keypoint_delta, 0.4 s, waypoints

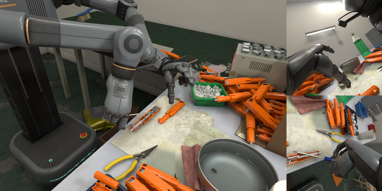R -70 380 426, -29 90 32, -2 33 -94, 1, tips 16 33 107, 25 56 108, 6 45 63, -14 43 57. L 136 340 505, 28 53 -80, -32 84 44, 73, tips 33 14 121, 30 -110 121, 6 -40 65, -13 -38 59. Camera 1192, 1 57 82, 100 -2 0

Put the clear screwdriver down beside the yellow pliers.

R505515476549518476551512484t501506498i500493495m500500500r500500500 L500500500498503501501496497t500500500i500500500m500500500r500500500
